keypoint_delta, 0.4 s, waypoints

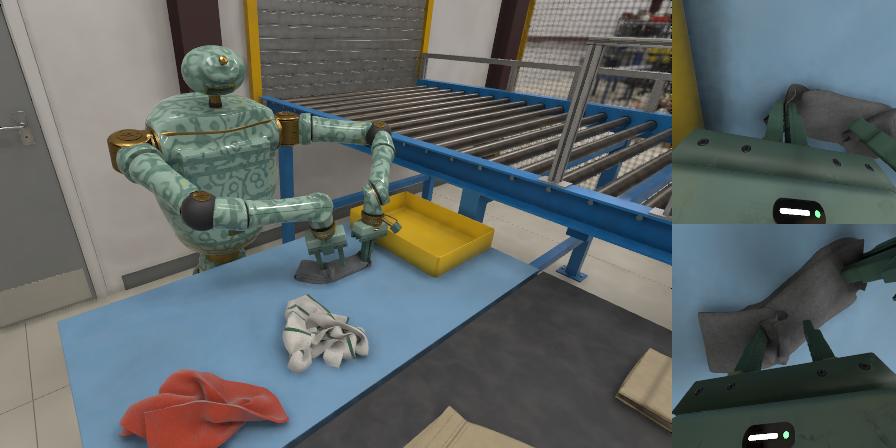R 5 624 941, 20 97 16, 97 -22 12, 52. L 111 639 1010, -9 99 -7, -78 -11 -62, 5. Base. Camera 655, 1 46 89, 100 -3 0

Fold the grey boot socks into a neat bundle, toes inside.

R493449482506501498507500474 L488491494504501503497500498 B500500500
